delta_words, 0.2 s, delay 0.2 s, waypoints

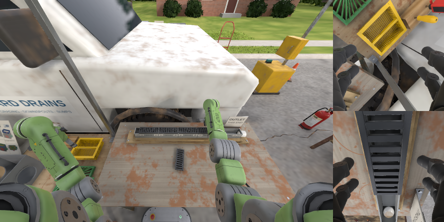R 328 705 501, 21 98 -2, 0 2 100, 93, tips 18 -59 147, 18 50 147, -18 63 144, -18 -58 145. L -567 558 325, -33 89 31, -68 -45 57, 96, tips 18 57 147, 18 -55 147, -18 -56 147, -18 57 147. Base. Head 0 45. Camera 1651, 0 71 71, 100 0 0

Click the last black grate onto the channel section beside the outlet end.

R right 2 tipaway 0 open 5t500502500i500506500m500493502r500501502 L right 1 near 1 open 1t500500500i500500500m500499500r500500500 B500499500 E501500
